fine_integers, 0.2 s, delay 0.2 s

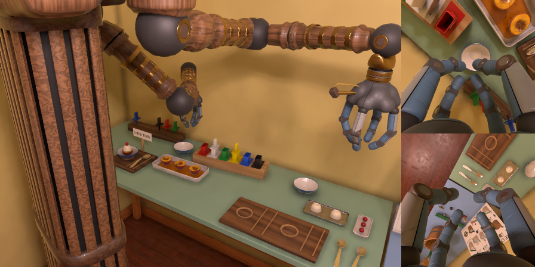R 554 -548 470, 0 0 -100, 100 9 0, 55, tips 0 -37 179, 27 0 179, 0 37 179, -27 0 179. L 620 359 191, 3 0 -100, -91 -41 -3, 31, tips 0 25 179, 20 0 179, 0 -25 179, -20 0 179. Base. Camera -351 -918 898, 57 70 -43, 78 -63 1
55429,-54825,47033,-21167,-23211,-42,5533,0,-3746,17928,2732,1,17855,34,3747,17918,-2738,16,17899,62027,35934,19122,-26212,16989,-308,3063,0,2500,17875,1987,-8,17893,-39,-2523,17920,-1982,-2,17892,0,0,0

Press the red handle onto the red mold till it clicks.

55437,-54785,47048,-21161,-23204,-21,5517,0,-3745,17932,2653,-15,17855,34,3737,17922,-2762,16,17913,61614,45925,18708,-26040,17070,-366,3046,0,2538,17821,1976,1,17873,-39,-2511,17923,-2036,-9,17903,25,5,3
